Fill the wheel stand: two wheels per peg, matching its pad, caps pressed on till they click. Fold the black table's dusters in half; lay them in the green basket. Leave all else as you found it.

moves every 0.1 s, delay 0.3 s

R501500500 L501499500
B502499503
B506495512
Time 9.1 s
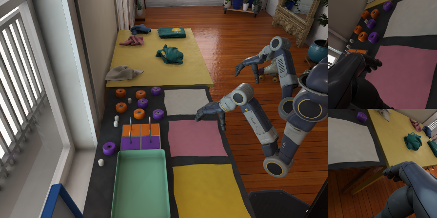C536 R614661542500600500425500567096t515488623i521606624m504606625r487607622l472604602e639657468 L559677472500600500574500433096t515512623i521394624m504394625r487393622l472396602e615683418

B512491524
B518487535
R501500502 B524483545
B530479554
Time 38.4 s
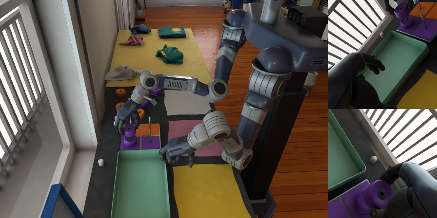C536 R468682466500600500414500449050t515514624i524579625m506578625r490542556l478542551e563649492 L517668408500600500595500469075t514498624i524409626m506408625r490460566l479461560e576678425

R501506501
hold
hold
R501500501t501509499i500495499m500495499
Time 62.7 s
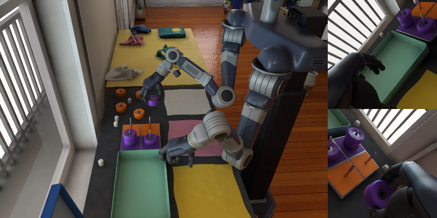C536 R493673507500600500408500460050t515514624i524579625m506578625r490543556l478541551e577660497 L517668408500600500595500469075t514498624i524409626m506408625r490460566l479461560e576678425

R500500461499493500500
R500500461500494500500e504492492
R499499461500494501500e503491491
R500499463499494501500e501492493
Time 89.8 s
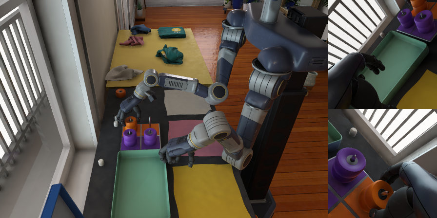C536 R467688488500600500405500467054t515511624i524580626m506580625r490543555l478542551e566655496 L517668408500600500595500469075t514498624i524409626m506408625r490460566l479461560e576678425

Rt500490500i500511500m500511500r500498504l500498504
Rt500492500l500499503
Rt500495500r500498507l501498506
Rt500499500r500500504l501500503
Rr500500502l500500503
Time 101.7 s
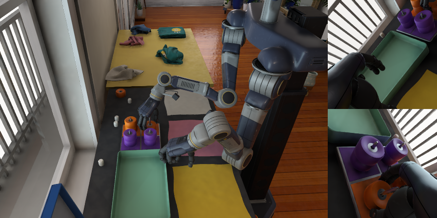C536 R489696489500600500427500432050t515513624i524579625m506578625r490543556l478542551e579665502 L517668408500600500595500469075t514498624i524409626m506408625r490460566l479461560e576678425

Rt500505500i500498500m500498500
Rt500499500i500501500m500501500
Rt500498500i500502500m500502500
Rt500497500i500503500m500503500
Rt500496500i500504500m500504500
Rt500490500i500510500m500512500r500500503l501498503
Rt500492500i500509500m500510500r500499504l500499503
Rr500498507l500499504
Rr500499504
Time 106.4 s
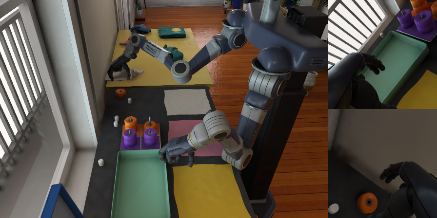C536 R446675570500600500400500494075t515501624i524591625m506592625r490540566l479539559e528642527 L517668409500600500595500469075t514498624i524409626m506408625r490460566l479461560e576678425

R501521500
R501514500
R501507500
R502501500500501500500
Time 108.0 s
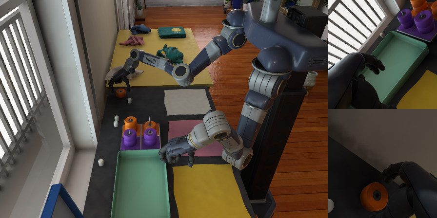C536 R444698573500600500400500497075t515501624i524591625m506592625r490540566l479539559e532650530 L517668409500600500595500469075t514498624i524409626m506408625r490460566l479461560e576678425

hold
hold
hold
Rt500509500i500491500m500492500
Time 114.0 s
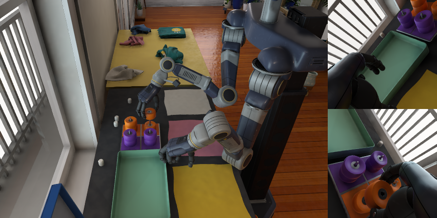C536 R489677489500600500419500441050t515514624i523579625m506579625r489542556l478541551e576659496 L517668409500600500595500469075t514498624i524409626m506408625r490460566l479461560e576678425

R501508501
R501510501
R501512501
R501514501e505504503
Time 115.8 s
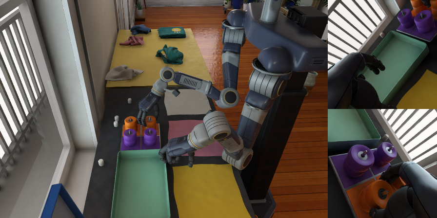C536 R489688489500600500419500441054t516512624i524582625m506581625r490543556l478541551e580663499 L517668408500600500595500469075t514498624i524409626m506408625r490460566l479461560e576678425

Rt500492500i500507500m500508500r500500504l501497503
Ri500505500r500499504l501498505
Rr501497504l501499503
Rt499499500r500497504l500500502
Rr500499505l500500502
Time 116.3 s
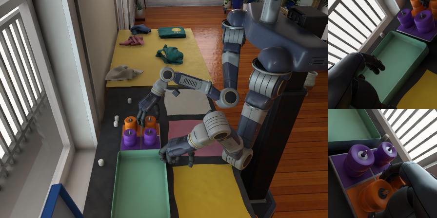C536 R489688489500600500419500441070t516504624i524589625m506589625r490542560l479539554e580663499 L517668408500600500595500469075t514498624i524409626m506408625r490460566l479461560e576678425

hold
Rr500500502l501500502
Rr500500501l501500502
hold
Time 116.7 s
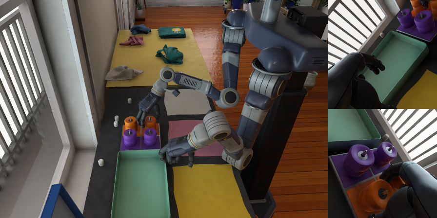C536 R489688489500600500419500441072t515503624i524590625m506590625r490540565l478539557e580663499 L517668408500600500595500469075t514498624i524409626m506408625r490460566l479461560e576678425

R501496501
R501490501l500500501
R501483501
R501476501
R500473503
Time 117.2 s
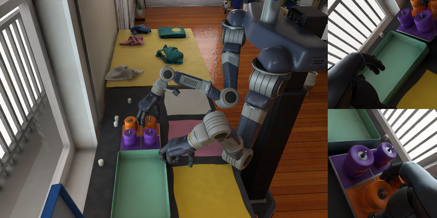C536 R490686489500600500419500441072t515503624i524590625m506590625r490540566l479539559e579663499 L517668408500600500595500469075t514498624i524409626m506408625r490460566l479461560e576678425

R499473505500501500500
R496478511500502500500e488488492
R492487518500504500500e486490495
R489494525500505500500e484494500
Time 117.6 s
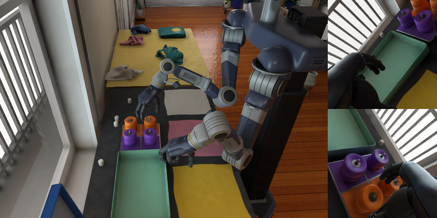C536 R489675490500600500419500441072t515503624i524590625m506590625r490540566l479539559e575659496 L517668408500600500595500469075t514498624i524409626m506408625r490460566l479461560e576678425

R486498531500506500500e482497503
R484500534500507500500e480497505
R483501537500507500500e479496507
R483500538500507500500e478496508
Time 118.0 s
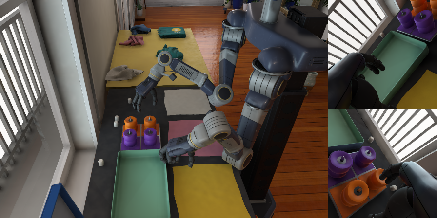C536 R484672500500600500415500447072t515503624i524590625m506590625r490540566l479539559e569656495 L517668408500600500595500469075t514498624i524409626m506408625r490460566l479461560e576678425

R482500539500507500500e477496509
R482500539500508500500e477495510
R482500539500508501500e477494511
R482500539501508501500e477495512
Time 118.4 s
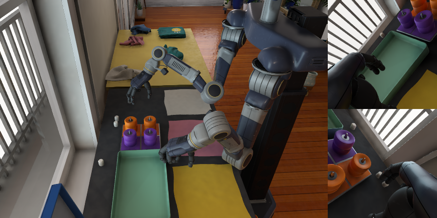C536 R477672517500600500410500457072t515503624i524590625m506590625r490540566l479539559e559654499 L517668409500600500595500469075t514498624i524409626m506408625r490460566l479461560e576678425

R482500538501508500500e477494514
R482500538500507500500e477493515
R483500539500507501500e477492516
R484503537500507501500
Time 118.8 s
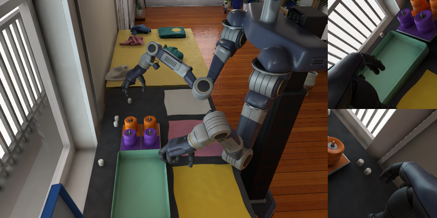C536 R468672534500600500405501468072t515503624i524590625m506590625r490540566l479539559e549651505 L517668409500600500595500469075t514498624i524409626m506408625r490460566l479461560e576678425

R484509534500507500500
R488516527500506500500
R493524517
R498529508500502501500
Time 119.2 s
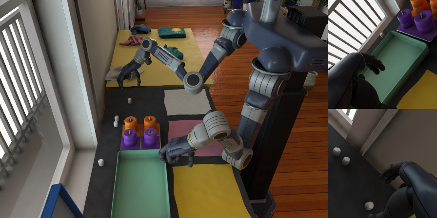C536 R461675550501600500402501478072t515503624i524590625m506590625r490540566l479539559e540649512 L517668409500600500595500469075t514498624i524409626m506408625r490460566l479461560e576678425

R500529503e508510502
R501524500e506507500
R501517500
R501510500
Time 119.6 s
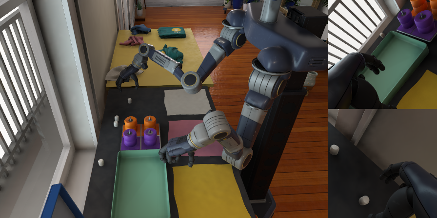C536 R459686555500600500402500482072t515503624i524590625m506590625r490540566l479539559e541653515 L517668409500600500595500469075t514498624i524409626m506408625r490460566l479461560e576678425

hold
R501500501
hold
hold
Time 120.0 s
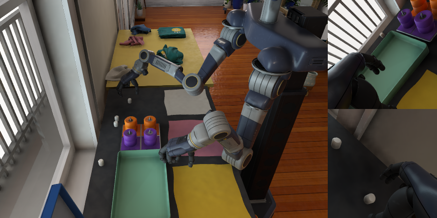C536 R459692555500600500402500482072t515503624i524590625m506590625r490540566l479539559e542655516 L517668409500600500595500469075t514498624i524409626m506408625r490460566l479461560e576678425

R501504501t500509500i500491500m500492500
R501509501t500512500i500488500m500488500
R501511501t500512500i500488500m500488500
R501512500t500511500i500490500m500489500
R501512500t500508500i500495500m500495500
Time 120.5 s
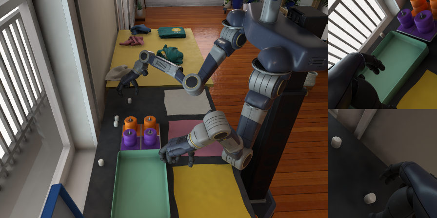C536 R459694555500600500402500482058t515510624i524583625m506583625r490540566l479539559e543655516 L517668409500600500595500469075t514498624i524409626m506408625r490460566l479461560e576678425

R501511500t500502500i500496500m500496500
R501511501i499500500m500499500
R501509501t500503499i499497499m500496499
R501505501t500502500i500499500m500499500
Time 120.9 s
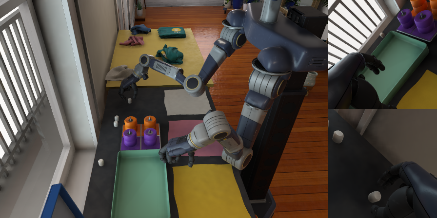C536 R459699555500600500402500482038t515520624i524574625m506574625r490540566l479539559e544657517 L517668409500600500595500469075t514498624i524409626m506408625r490460566l479461560e576678425

Rt500505499i500497500m500497499
Rt500499500i500502500m500501500
R501499500t500499500i500501500
Rt500502501i500496501m500497501
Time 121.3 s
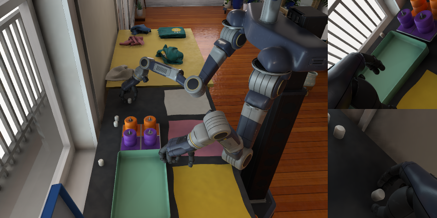C536 R459702555500600500402500482033t515523624i523571625m506571625r490540566l479539559e545658517 L517668409500600500595500469075t514498624i524409626m506408625r490460566l479461560e576678425

Rt500511500i500489500m500489500
Ri500488500m500488500
Rt500512500i500493500
Rt500498500i500499500m500495500
Rt501502499i500497499m500499499
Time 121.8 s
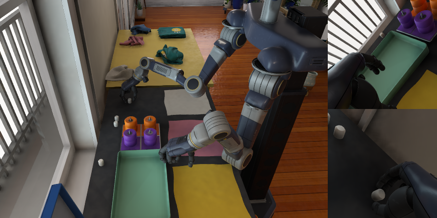C536 R459702555500600500402500482018t515530624i524563626m506562625r490540566l479539559e545658517 L517668409500600500595500469075t514498624i524409626m506408625r490460566l479461560e576678425

Rt501511496i499493497m500495497r500501498l500501498
Rt502516495i499492497r500500497l501500497
Rt501514496i499493498l501501497
Rt502514496i499492498m500495498r500500497l501501497
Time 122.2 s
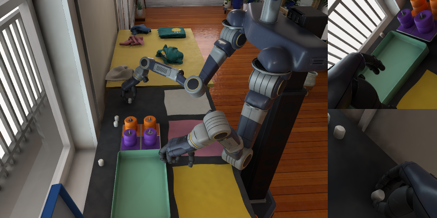C536 R459702555500600500402500482015t515530624i524562625m506559625r490540566l479539559e545658517 L517668409500600500595500469075t514498624i524409626m506408625r490460566l479461560e576678425

Rr500500497
Rm500494498r500500497l500500498
Rr500500497l500500498
R501498501
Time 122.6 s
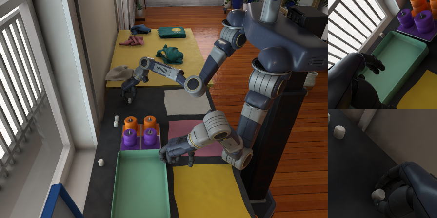C536 R459702555500600500402500482014t515531624i525561625m506559625r490540562l479540555e545658517 L517668409500600500595500469075t514498624i524409626m506408625r490460566l479461560e576678425

R501493501r500501497l500501498
R501486500
R501477500e493490496
R501469500r500501499l500501499e491487495
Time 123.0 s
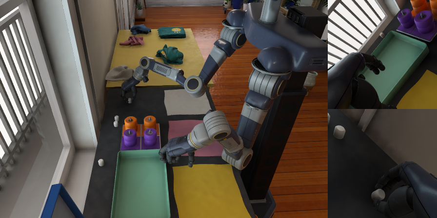C536 R459701555500600500402500482014t515531624i525561625m506559625r490540559l479540553e545658517 L517668409500600500595500469075t514498624i524409626m506408625r490460566l479461560e576678425

R501465501e490487496
R501463500e489486497
R502462497m500495498r499501499e490485495
R505464493500499500500e493486493
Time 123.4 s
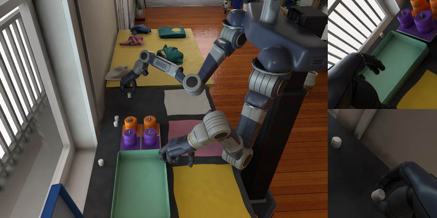C536 R459688555500600500402500482014t515531624i525561625m506559625r490542557l478542551e542653515 L517668409500600500595500469075t514498624i524409626m506408625r490460566l479461560e576678425

R510474483
R515485473500499500500
R518494467500498500500t502515495i498491497r500501499
R518499465t503517495i497490497m499493497
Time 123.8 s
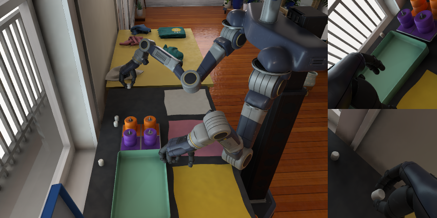C536 R461674551500600500402499481014t515531624i525561625m506559625r490542556l478542551e540649512 L517668409500600500595500469075t514498624i524409626m506408625r490460566l479461560e576678425

R518502465500498499500t503519494i497489497m499492497e524506483
R518502465t503519493i498488496m500492496e525505483
R518501466500499500500e526506486
R519501466500498500500e526507488
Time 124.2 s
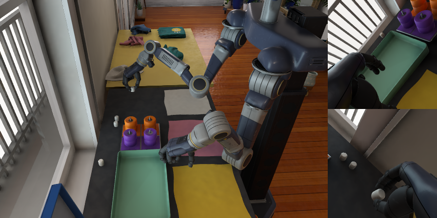C536 R468673535500600500402500479013t515532624i524562626m506559625r490543556l478542551e550652504 L517668409500600500595500469075t514498624i524409626m506408625r490460566l479461560e576678425

R519501465e526506490
R519502465499498499500e526505491
R518501466499498500500e525504493
R518501466500498500500e525505494
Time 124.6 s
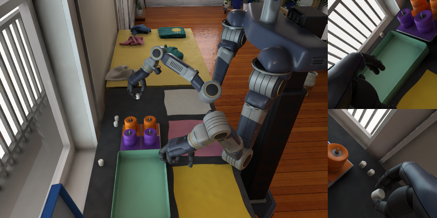C536 R476673519500600501403500477013t515532624i525561626m507559625r490543556l478542551e562655498 L517668408500600500595500469075t514498624i524409626m506408625r490460566l479461560e576678425

R518501466e524504495
R518501466500499500500e523503495
R517501469500498500500
R514501473
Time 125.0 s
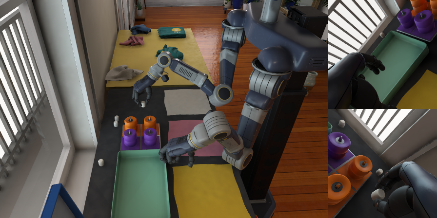C536 R483674503500600500403500474013t515532623i525561626m507559625r490543556l478542551e574657495 L517668408500600500595500469075t514498624i524409626m506408625r490460566l479461560e576678425

R511500481
R508500487499499499500
hold
R502499499
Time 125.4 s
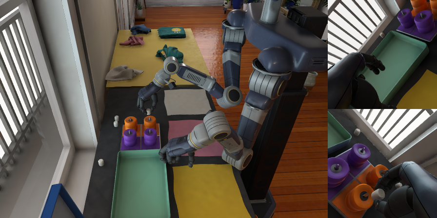C536 R489675491500600500404500473013t515532623i525561626m507559625r490543556l478542551e582658494 L517668408500600500595500469075t514498624i524409626m506408625r490460566l479461560e576678425

R501499501
R501499501500500501500
hold
hold
R501500501
